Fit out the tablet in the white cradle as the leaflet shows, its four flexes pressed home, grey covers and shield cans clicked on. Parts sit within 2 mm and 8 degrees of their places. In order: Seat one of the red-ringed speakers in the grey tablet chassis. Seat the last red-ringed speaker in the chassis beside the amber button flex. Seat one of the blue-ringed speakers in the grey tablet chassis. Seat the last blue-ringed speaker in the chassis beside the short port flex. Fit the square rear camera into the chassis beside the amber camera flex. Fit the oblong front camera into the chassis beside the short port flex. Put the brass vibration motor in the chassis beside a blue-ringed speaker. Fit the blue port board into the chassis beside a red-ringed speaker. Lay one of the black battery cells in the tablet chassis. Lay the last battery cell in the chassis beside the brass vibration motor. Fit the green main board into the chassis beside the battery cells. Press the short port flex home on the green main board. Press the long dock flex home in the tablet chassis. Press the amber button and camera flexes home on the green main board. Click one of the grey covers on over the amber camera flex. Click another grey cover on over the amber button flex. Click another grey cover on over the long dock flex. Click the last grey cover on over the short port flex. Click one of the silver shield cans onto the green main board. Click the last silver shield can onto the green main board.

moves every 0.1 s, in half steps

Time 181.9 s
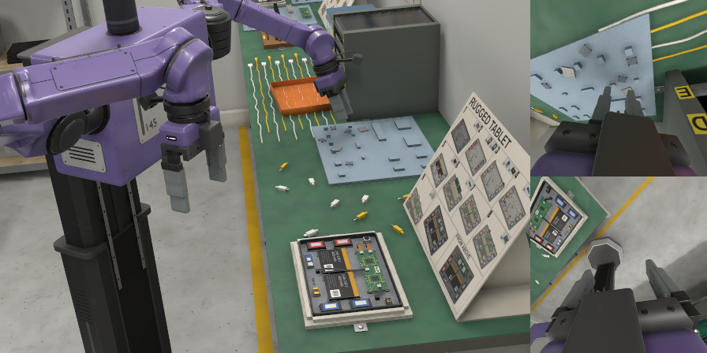C528 R464642504500600501451501413094e385592476 L539709722531594486541500591028e448617720

L503512508
L501506503501498498500
hold
L500500500
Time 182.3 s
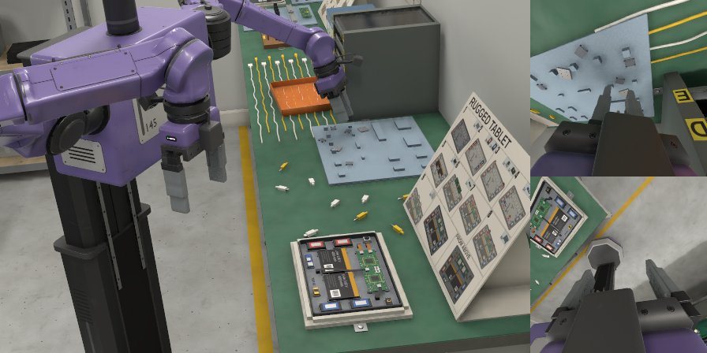C528 R464642504500600501451501413094e385592476 L539711723531594486541500591028e449618720

hold
hold
L505514498500500500496
L510528496
L515538495
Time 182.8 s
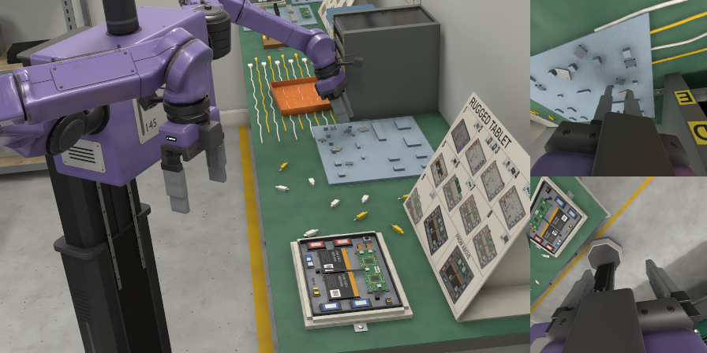C528 R464643504500600501451501413094e385592476 L539712722531594486540500591024e450619721

L515540495
L511534494
L508524497
L503514497
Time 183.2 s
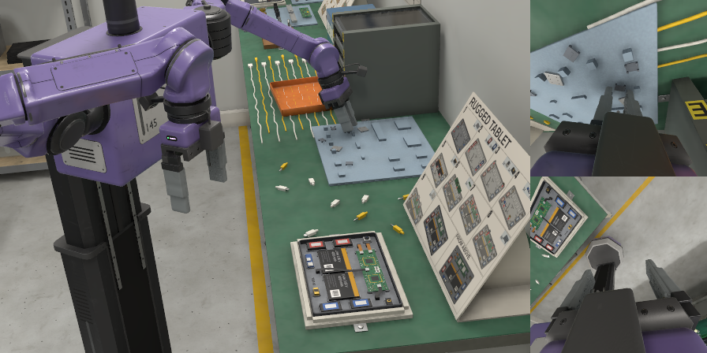C528 R464642504500600501451500413094e385592476 L542718721531594486541500591024e454622721

hold
hold
hold
L502500501500500500491
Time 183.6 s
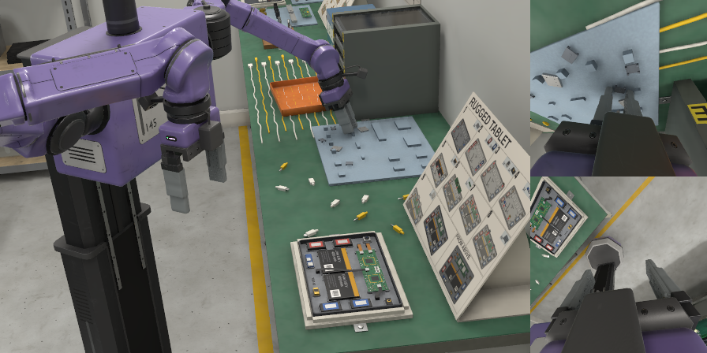C528 R464642504500600501451501413094e385592476 L542719721531594486540500591024e454622721

hold
hold
hold
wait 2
L499480502
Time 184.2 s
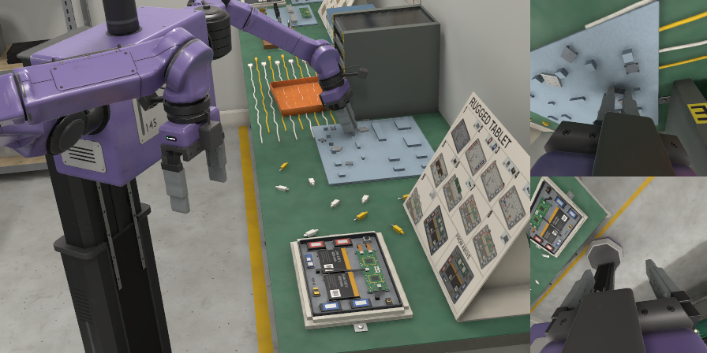C528 R464642504500600501451500413094e385592476 L542719721531594486540500591017e454622721

L500458500
L498438473500498500500e479466498
L498430438500496500500e482456497
L496440390501492503500e488456497
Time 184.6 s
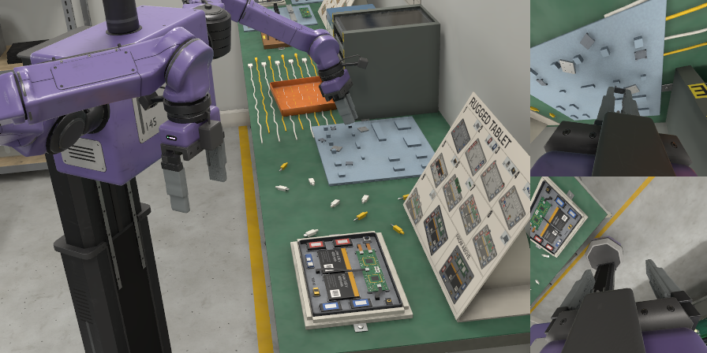C528 R464642504500600500451500413094e385592476 L542709716532594487539500592017e452618721

L495460357501488503500e505466498
L497478338499486502500
L496492334500484500500
L496498334500484500500
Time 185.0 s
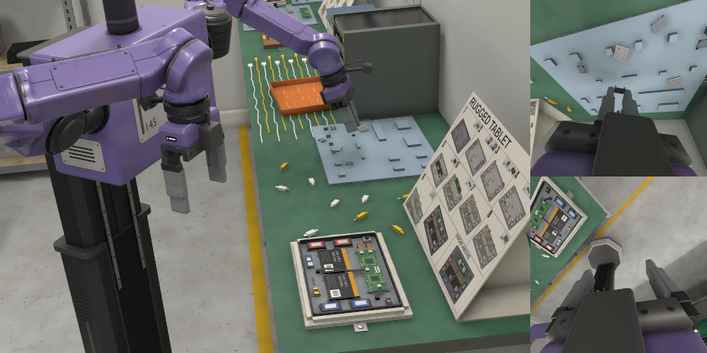C528 R464643504500600500451500413094e385592476 L541706694531594489533500594017e454613721

L494500333500484500500
L494500335498484499500
L494498335498484499500
L495498335498484499500
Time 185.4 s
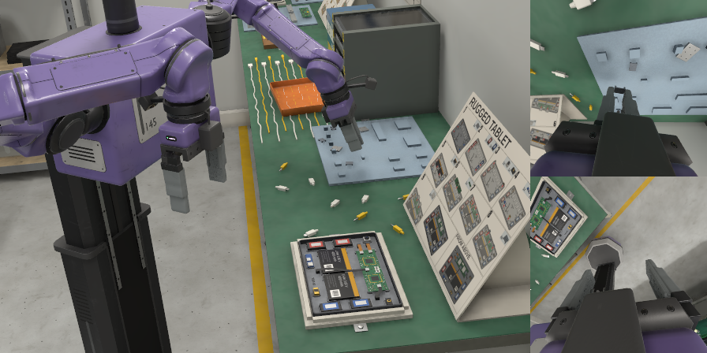C528 R464642504500600500451500413094e385592476 L541706663532594492523500597017e466617721

L495498335500484500500
L495500335500484500500
L495498335500484500500
L496498334498484499500
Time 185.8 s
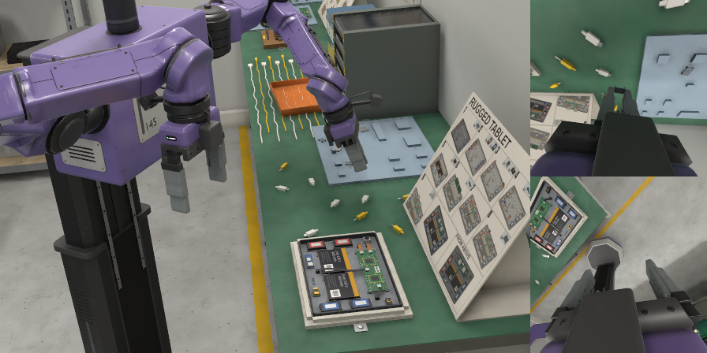C528 R464642504500600500451500413094e385592476 L540706636533594496514500599017e491623714

L496498334498484499500e659522380
L494498333500484500500e646524364
L492500334500486500500
L493498332498486499500
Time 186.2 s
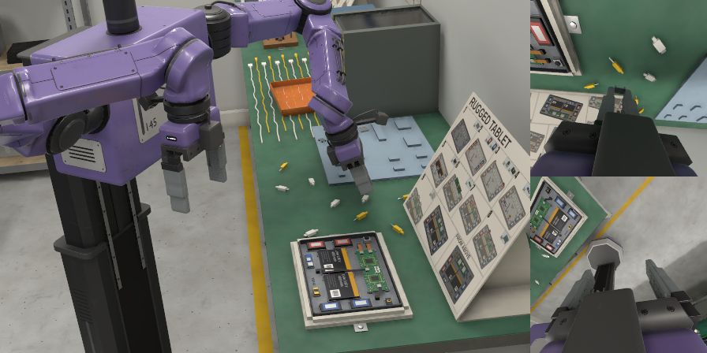C528 R464642504500600500451500413094e385592476 L540706613533594498506499600017e517627693

L493498332499486497500
L491502329499486497500
L492510334498486499500
L492524354498488499500
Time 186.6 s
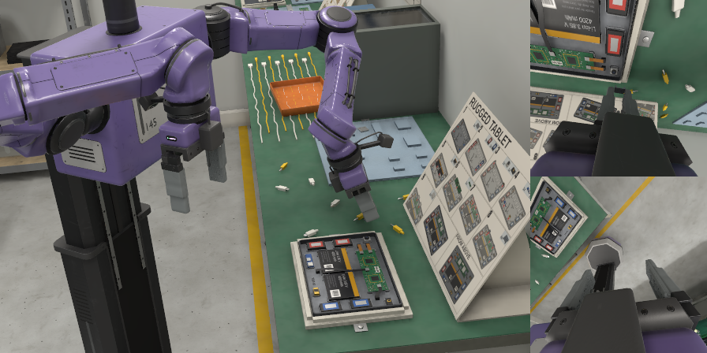C528 R464642504500600500451500413094e385592476 L540706585534594501498499600017e530630664

L494536385498490499500
L494544426
L497540460
L500530485
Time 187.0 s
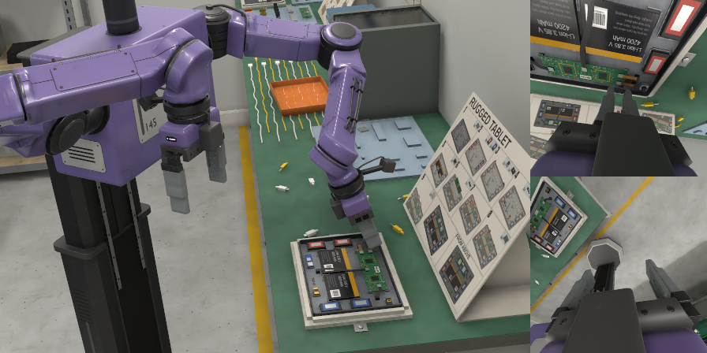C528 R464643504500600500451500413094e385592476 L539713570534594503493500600017e531635648

L502518496
L500508500500500500500
hold
hold
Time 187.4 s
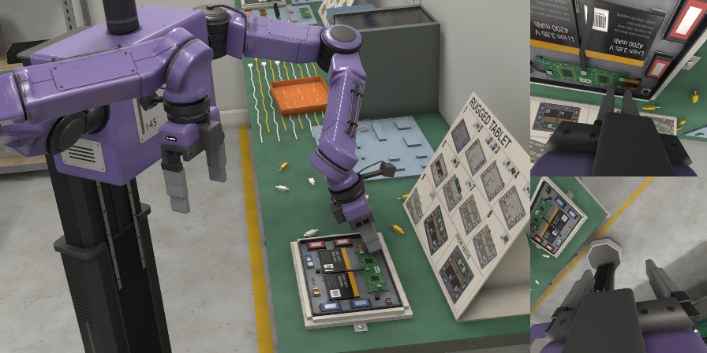C528 R464642504500600500451500413094e385592476 L539715569534594503493500600017e530636647

L500500500
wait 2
L502502501
L503506499
L503508499
L500510500
